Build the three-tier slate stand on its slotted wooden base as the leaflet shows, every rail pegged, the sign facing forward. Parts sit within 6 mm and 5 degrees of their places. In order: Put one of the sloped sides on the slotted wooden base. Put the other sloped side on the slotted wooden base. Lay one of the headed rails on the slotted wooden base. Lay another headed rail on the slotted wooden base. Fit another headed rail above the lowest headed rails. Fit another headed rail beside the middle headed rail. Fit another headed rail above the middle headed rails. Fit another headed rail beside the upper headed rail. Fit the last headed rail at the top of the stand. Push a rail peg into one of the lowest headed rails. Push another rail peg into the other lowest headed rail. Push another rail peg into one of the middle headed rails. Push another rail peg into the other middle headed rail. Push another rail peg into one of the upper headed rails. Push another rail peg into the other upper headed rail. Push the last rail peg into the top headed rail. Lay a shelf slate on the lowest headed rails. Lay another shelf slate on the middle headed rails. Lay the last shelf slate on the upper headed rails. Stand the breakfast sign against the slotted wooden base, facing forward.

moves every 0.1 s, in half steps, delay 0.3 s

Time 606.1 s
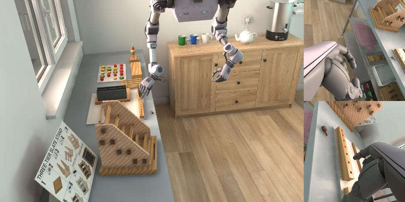C530 R472759717457590488461469413071t515488623i526604625m505543574r489540566l473538560e493654784 L593723702422556529505460591011t515472608i522435609m505456574r489460566l473462559e617662787

R491434490522510526500t500512497i499490500
R483440489527512525500t500509493i499490497
R479450494529512524500t500509489i499490492
R475464497533510519500t500509487i499490488
R475472499537510516500t500510490i499491487
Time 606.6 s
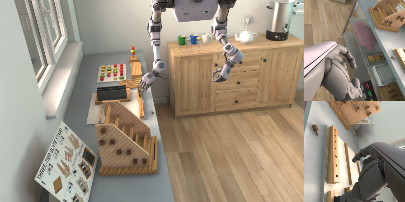C530 R471746716444583500461473412051t515503624i525594626m505543574r489540566l473538560e499651789 L593723702422556529505460591011t515472608i522435609m505456574r489460566l473462559e617662787

R477482500537510510500t500510494i499491491
R478488500536508505500t500511498i499490496
R478494500538506502500t500507500i499490499
R481498499539506500500t500504500i499495500
R487502499538504495500i499495500
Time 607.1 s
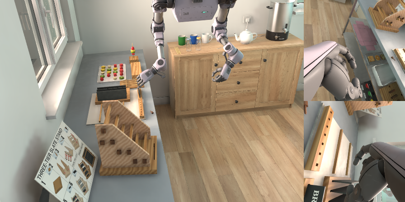C530 R464737716434569529454494411027t515518609i524577611m505543574r489540566l473538560e504653787 L593723702422556529505460591011t515472608i522435609m505456574r489460566l473462559e617662787

R491506501538502491500i500496500
R494508500539500487500
R498508499536500484500t500502500
R503508497534498483500t500499499i500499499
R506508496531496480500t501502499i500497498m500500499r500500499l500500499
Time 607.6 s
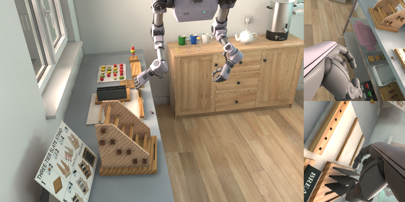C530 R460736717437556554451526417014t515525609i523566610m505543574r489540566l473538560e503659780 L593723702422556529505460591011t515472608i522435609m505456574r489460566l473462559e617662787

R508510495530494477500t500502500i500501500m500500501r500500501l500499500
R511510494529492475500t500501500i500499500m500501500r500500499
R514510490527490474500t500503499i500497499m500500498r500500498l500500498
R517508489525488473500t500501500i500501500m500501500r500500499l500501500
R520508488523488473500i500502501m500500501r500500501
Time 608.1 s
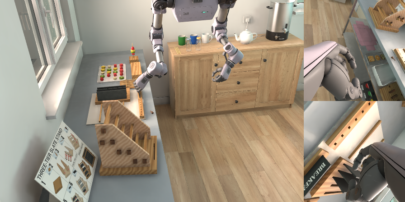C530 R461738717444548568459555427012t516526608i522563608m505543574r489540566l473538559e500664773 L593723702422556529505460591011t515472608i522435609m505456574r489460566l473462559e617662787

R520508488521488472500l500500501
R521506484520486471500
R522506483518484469500
R524506481517484468500
R522506481514482469500
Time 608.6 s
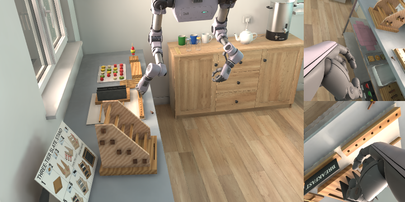C530 R465740715447544573483579441011t516529608i522564609m505544574r489540565l473538559e498668766 L593723702422556529505460591011t515472608i522435609m505456574r489460566l473462559e617662787

R522506481512482468500
R523508479510482468500
R522506476510482468500
R524506477508480469500
R523506474506480468500
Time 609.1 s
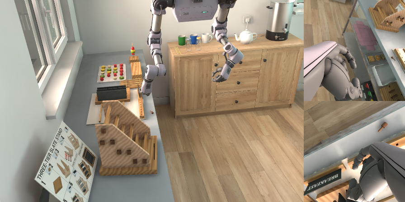C530 R472742710449548571518587455011t516529608i522564610m505544574r489540566l473538559e496671759 L593723702422556529505460591011t515472608i522435609m505456574r489460566l473462559e617662787

R523506474504480467500
R520506471502480467500
R520508471501478468500
R518508470499478470500
R518508469498478467500
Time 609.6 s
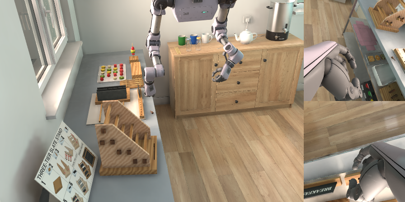C530 R478744703451558566551580467011t516529608i522564610m505544574r489540566l473538559e493673753 L593723702422556529505460591011t515472608i522435609m505456574r489460566l473462559e617662787

R517510468497478469500
R515510465495478468500
R514512465495478468500
R509512465492478469500
R510512463492478469500
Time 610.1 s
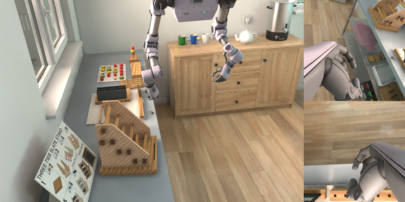C530 R483747696457570557575563479011t516529608i522564610m505544574r489540566l473538559e490674745 L593723702422556529505460591011t515472608i522435609m505456574r489460566l473462559e617662787

R508514462490478470500
R506516462490478470500
R502516462488478470500
R499518457486478469500
R499518459487480472500
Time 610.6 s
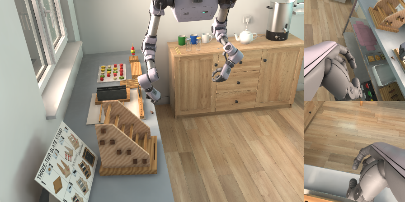C530 R487751684469585543593536496011t516529608i522564610m505544574r489540566l473538559e486675736 L593723702422556529505460591011t515472608i522435609m505456574r489460566l473462559e617662787

R497518463488482474500
R497516469489484479500
R497508480492490488500
hold
hold
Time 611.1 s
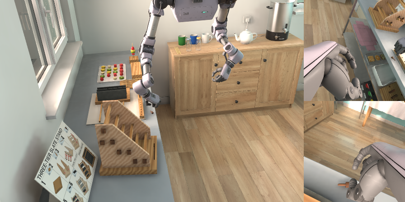C530 R487756673487595529599510512011t516529608i522564610m505544574r489540566l473538559e482674724 L593723702422556529505460591011t515472608i522435609m505456574r489460566l473462559e617662787

hold
R498524506500498500500
R496548509500494500500
R498558510500494500500
R498556510500496500500
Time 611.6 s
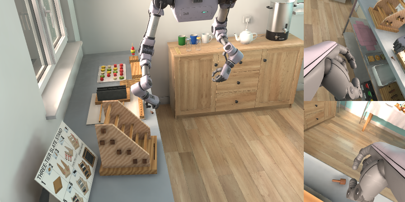C530 R487757671490596525598506517011t516529608i522564610m505544574r489540566l473538559e482674721 L593723702422556529505460591011t515472608i522435609m505456574r489460566l473462559e617662787

R498542510
R499526508
R498512506
hold
hold
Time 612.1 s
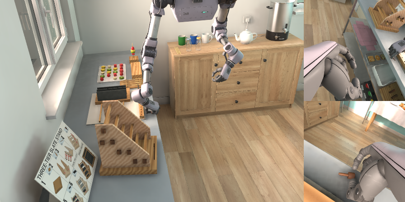C530 R486770673490596525598505520011t516529608i522564610m505544574r489540566l473538559e487674713 L593723702422556529505460591011t515472608i522435609m505456574r489460566l473462559e617662787

hold
R501504498t500502500i500498500 L502494473498500499500
R501506496t500506500i500495500 L504490444494500500500
L507484415491500501500
Ri500495500 L509480398489500500500
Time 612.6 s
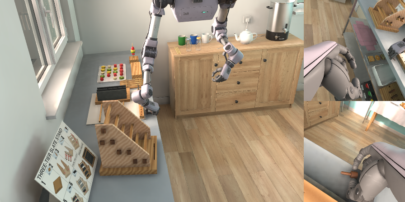C530 R486772674490596525598505520011t516529608i522564610m505544574r489540566l473538559e487674712 L593723701422556529505460591011t515472608i522435609m505456574r489460566l473462559e617662787

Ri500495500 L510478390490502498500
Rt500498499i500498499m500500499 L509478388490502498500
Rt501501498i500497497m500500497r500500497l500500498 L508480390490500498500
R500502500t501503498i500497497 L508480390487500499500
Rt501506498i500496498m500500497r500500497l500500497 L509478388487500499500
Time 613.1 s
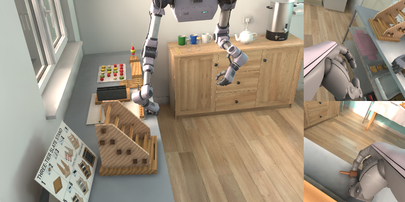C530 R486773674490596525598505520003t516533608i522559610m505544574r489540566l473538559e488674711 L594719679422558525506467594011t515472608i522435609m505456574r489460566l473462559e619672770

Rt500505499i500497500m500500497r500500497 L511478388487500499500
Rm500500497r500500497l500500498 L510480390490500498500
Ri500496499m500500497r500500497l500500498 L508480394490500498500
Rt501505498i500495498m500500497r500500497l500500498 L508484413490498498500
R500498500m500500497l500501498 L505488436492498499500
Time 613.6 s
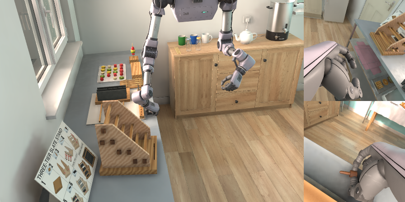C530 R486773673490596525598505520003t515533608i522558609m505544570r489540562l473538556e488674711 L597713647423561519507478597011t515472608i522435609m505456574r489460566l473462559e621678744

R499490502m500500497r500501497l500501498 L503494469
R499480502
R499474502m500500497l500501498
R500470500m500501498r500501499 L499502502
R503456499
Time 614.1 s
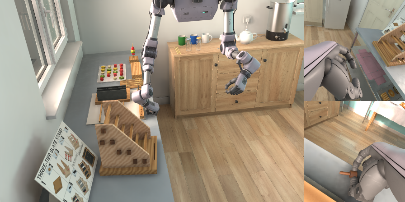C530 R487772673490596525598505520002t515534608i522558609m505544566r488540558l473538553e487674712 L599710629423562516506483598011t515472608i522435609m505456574r489460566l473462559e622678726

R508444495497500497500
R526438476485500490500
R548436454473500486500
R561436440469500482500
R565436437467500481500
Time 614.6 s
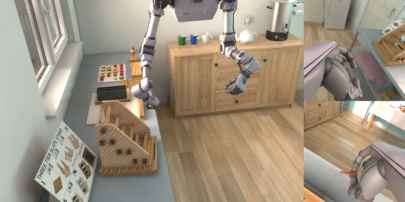C530 R488760672491597522598504520003t515534608i522558609m505545563r488542556l472539551e483674721 L599710629423562515506483598011t515472608i522435609m505456574r489460566l473462559e622678726

R565438437465500480500
R563440441465500480500
R563440441465500480500
R562440438467500481500
R564442439467500481500
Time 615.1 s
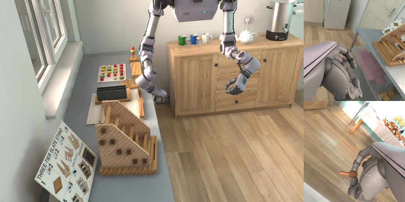C530 R503745657505600496598496520003t515534608i522558609m505545563r488542556l472539551e482674727 L599710629423562515506483598011t515472608i522435609m505456574r489460566l473462559e622678726

R561442440467500481500
R548454452472500483500
R535466464479500488500
R520484482490500494500
hold
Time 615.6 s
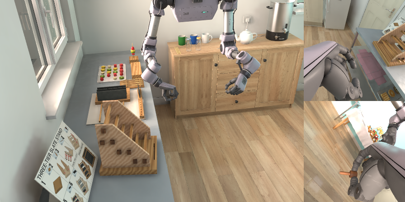C530 R522727639523590463596485524003t515534608i522558609m505545563r488542556l472539551e486675727 L599710629423562515506483598011t515472608i522435609m505456574r489460566l473462559e622678726

R500500500
hold
B501499499
B503494492
B506484480
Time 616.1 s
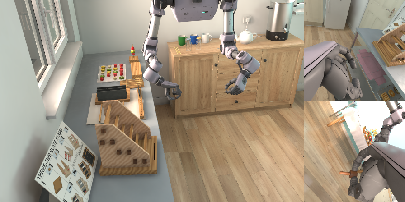C530 R525724635527587458595483525003t515534608i522558609m505545563r488542556l472539551e488676726 L599710629423562515506483598011t515472608i522435609m505456574r489460566l473462559e622678726

B511473465
B515462451
B518453440
B520446431
B521444428
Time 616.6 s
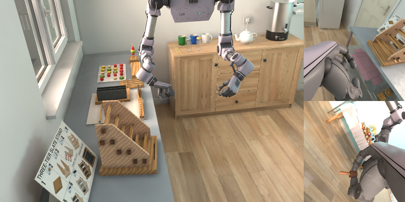C530 R514724635524587456597483519003t515534608i522558609m505545563r488542556l472539551e481676727 L587710625424562519511483598011t515472608i522435609m505456574r489460566l473462559e615678720

B521442426
B521442426
B519446431
B518452438
B515461450
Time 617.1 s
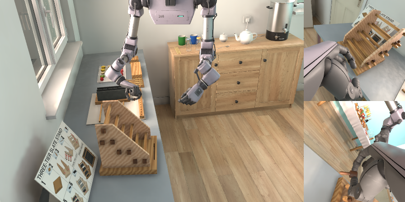C530 R456724640512587451598483492003t515534608i522558609m505545563r488542556l472539551e453676737 L523710611432562540538483591011t515472608i522435609m505456574r489460566l473462559e581678697

B512470461
B507482477
B502494491
hold
hold
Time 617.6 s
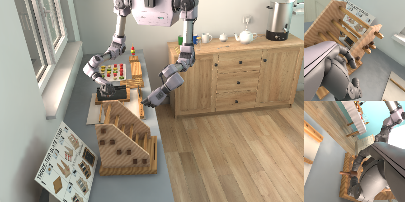C530 R416724654502587450595483474003t515534608i522558609m505545563r488542556l472539551e431676751 L477710612441562552555483582011t515472608i522435609m505456574r489460566l473462559e548678684

hold
hold
hold
R501498496
R505486481491500501500
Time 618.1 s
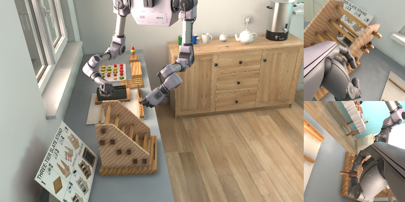C530 R416724655501587450595483473003t515534608i522558609m505545563r488542556l472539551e430676752 L476710612442562552555483582011t515472608i522435609m505456574r489460566l473462559e546678684

R509472460483500500500
R510456440474500501500
R511444427468500500500
R512436419465500502500
R511434416465500502500
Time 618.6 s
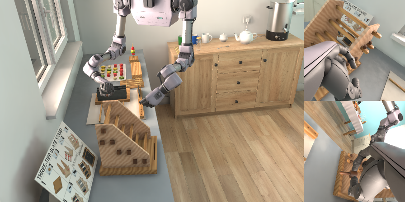C530 R417720649502582443595481475003t515534608i522558609m505545563r488542556l472539551e431676750 L476710612442562552555483582011t515472608i522435609m505456574r489460566l473462559e546678684

R511436416463500501500
R512440417464498499500
R517442417463498501500
R522444414463500501500
R534454417463500501500
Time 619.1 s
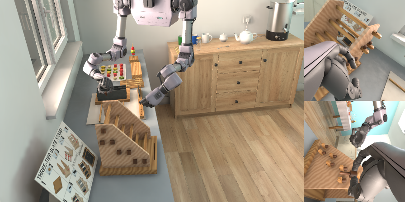C530 R420704628501563422595475481003t515534608i522558609m505545563r488542556l472539551e433677739 L476710612442562552555483582011t515472608i522435609m505456574r489460566l473462559e546678684

R540464423463500501500
R539476438470500501500
R532488456478500500500
R517496477489500500500
hold
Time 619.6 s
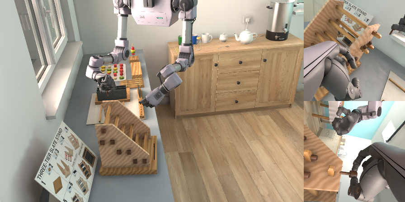C530 R428689604501531405595471492003t515534608i522558609m505545563r488542556l472539551e439676724 L476710612442562552555483582011t515472608i522435609m505456574r489460566l473462559e546678684

hold
R499500502
hold
hold
R501508492501500498500
R500518483500500496500
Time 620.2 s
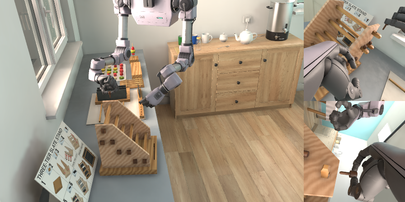C530 R432688600501524403595471494003t515534608i522558609m505545563r488542556l472539551e441675719 L476710612442562552555483582011t515472608i522435609m505456574r489460566l473462559e546678684

R502520479
R501518485501500498500t502505499r500501500l500501499
R501512492
hold
hold
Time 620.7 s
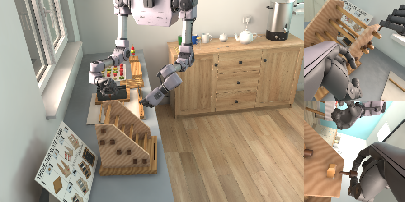C530 R432691597502524403595469494003t515534608i522558609m505545563r488542556l472539551e440674717 L476710612442562552555483582011t515472608i522435609m505456574r489460566l473462559e546678684

hold
R500502500500498504500
R497504501501498509500
R498506499
R500508500501500503500
hold
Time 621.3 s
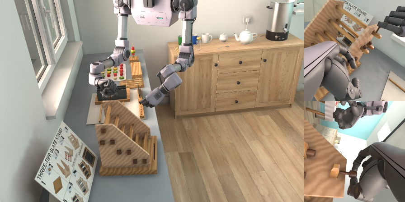C530 R432692596502524403595469494003t516534608i522558609m505545563r488543556l472540550e440674715 L476710612442562552555483582011t515472608i522435609m505456574r489460566l473462559e546678684

hold
hold
hold
hold
R502500501
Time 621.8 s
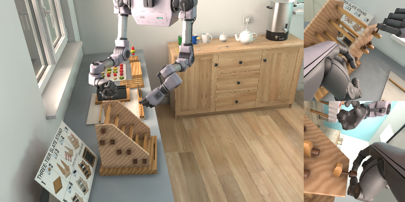C530 R432693596502525403596473495003t516534608i522558609m505545563r488543556l472540550e440674715 L476710612442562552555483582011t515472608i522435609m505456574r489460566l473462559e546678684

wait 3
R500510500
R500520500503500499500
R500524500
R500522500
R500514500
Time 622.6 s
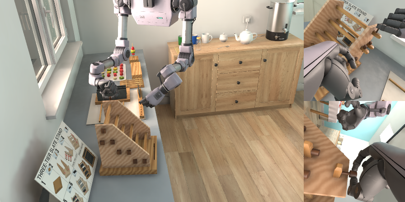C530 R432694596502525403596473495003t516534608i522558609m505545563r488543556l472540550e440674715 L476710612442562552555483582011t515472608i522435609m505456574r489460566l473462559e546678684

hold
hold
Rt501504498i500496498
Rt500501499i500499499
Rt500499500i500501500
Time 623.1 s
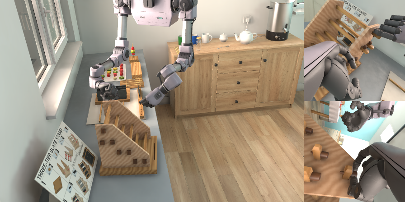C530 R432698596502526403596472494003t516534608i522558609m505545563r488543556l472540550e439674714 L476710612442562552555483582011t515472608i522435609m505456574r489460566l473462559e546678684

hold
Rt500499500i500501500
Rt500499500i500501500
Rt500497500i500503500
Rt501496500
Ri500503500m500500502r500499501l500499501
Rt500499500m500499505r500499505l500499504
Rm500498507r500499505l500499505
Rm500499507r500499505l500499505
Rm500500506r500499505l500499504
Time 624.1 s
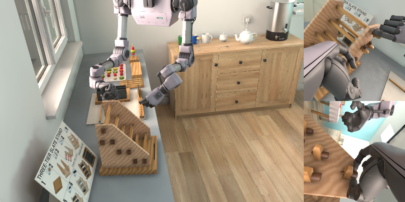C530 R432699596502526404596472494010t516529608i522562610m505545563r488543556l472540551e439674714 L476710612442562552555483582011t515472608i522435609m505456574r489460566l473462559e546678684

Rr500499504l500499504
R499500502r500499503l500499503
R499498513m500500501
R500494528
R501494537r500500501
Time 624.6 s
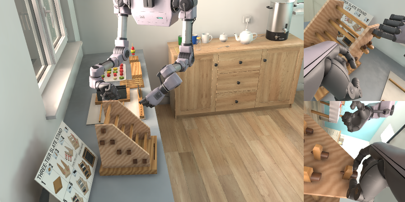C530 R432699596502526404596472494010t515529608i522563610m505544573r489541564l473538558e439674714 L476710612442562552555483582011t515472608i522435609m505456574r489460566l473462559e546678684

R500492539
R499492536
R499494532
hold
R500500504
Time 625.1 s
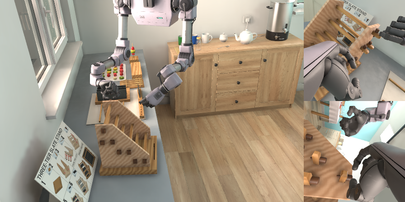C530 R432697603502526404596472494010t515529608i522563610m505544574r489540566l473538559e441676721 L476710612442562552555483582011t515472608i522435609m505456574r489460566l473462559e546678684

hold
hold
Li500500501
Lt500503504i500496506m500500505
Lt500513512i501483514m500495523
